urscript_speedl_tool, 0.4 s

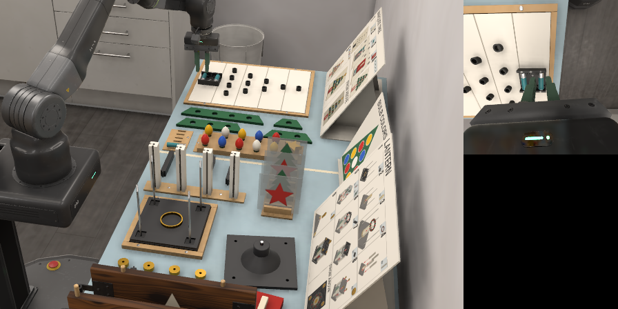R -76 975 1900, 1 100 0, -99 1 10, 20. Base. Camera 1041, 1 57 82, 100 -2 0

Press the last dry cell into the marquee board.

speedl(in_tool([0.229, 0.017, -0.012, 0.00, 0.01, -0.88]), a=5)
rq_move(198)
set_base([0.000, 0.000, 0.000])
